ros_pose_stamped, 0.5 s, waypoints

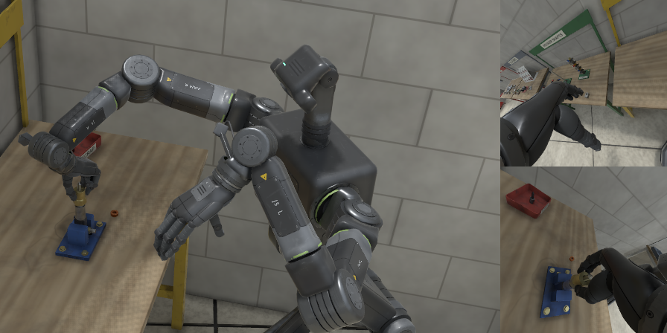R 481 -320 163, 0 -1 -100, -86 -51 0, 22, tips 15 28 124, 24 64 125, 6 65 125, -10 42 56, -22 42 51. L 419 245 458, 0 0 -100, -100 0 0, 96, tips 15 12 123, 21 -106 124, 4 -106 125, -13 -107 122, -28 -104 102. Base. Camera 852 1203 1381, -40 -71 -58, -90 43 10
right_pose: {position: {x: 0.4814, y: -0.3203, z: 0.1628}, orientation: {x: 0.868, y: -0.497, z: 0.002, w: 0.003}}
right_gripper: {position: 0.0218}
right_thumb: {thumb_x: 0.0149, thumb_y: 0.0280, thumb_z: 0.1242}
right_index: {index_x: 0.0245, index_y: 0.0642, index_z: 0.1255}
right_middle: {middle_x: 0.0064, middle_y: 0.0653, middle_z: 0.1250}
right_ring: {ring_x: -0.0099, ring_y: 0.0424, ring_z: 0.0560}
right_little: {little_x: -0.0219, little_y: 0.0419, little_z: 0.0509}
left_pose: {position: {x: 0.4186, y: 0.2448, z: 0.4578}, orientation: {x: 0.708, y: -0.707, z: 0.000, w: 0.003}}
left_gripper: {position: 0.0960}
left_thumb: {thumb_x: 0.0150, thumb_y: 0.0120, thumb_z: 0.1231}
left_index: {index_x: 0.0211, index_y: -0.1056, index_z: 0.1242}
left_middle: {middle_x: 0.0040, middle_y: -0.1062, middle_z: 0.1253}
left_ring: {ring_x: -0.0125, ring_y: -0.1069, ring_z: 0.1215}
left_little: {little_x: -0.0281, little_y: -0.1044, little_z: 0.1022}
base: {forward: 0.0000, left: 0.0000, turn_left: 0.000}

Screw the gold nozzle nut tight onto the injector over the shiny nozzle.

right_pose: {position: {x: 0.4815, y: -0.3201, z: 0.1633}, orientation: {x: 0.485, y: -0.875, z: 0.003, w: 0.000}}
right_gripper: {position: 0.0069}
right_thumb: {thumb_x: 0.0162, thumb_y: 0.0369, thumb_z: 0.1222}
right_index: {index_x: 0.0228, index_y: 0.0577, index_z: 0.1238}
right_middle: {middle_x: 0.0064, middle_y: 0.0588, middle_z: 0.1235}
right_ring: {ring_x: -0.0099, ring_y: 0.0426, ring_z: 0.0559}
right_little: {little_x: -0.0210, little_y: 0.0403, little_z: 0.0521}
left_pose: {position: {x: 0.4184, y: 0.2448, z: 0.4579}, orientation: {x: 0.707, y: -0.707, z: 0.000, w: 0.001}}
base: {forward: 0.0001, left: 0.0000, turn_left: 0.001}
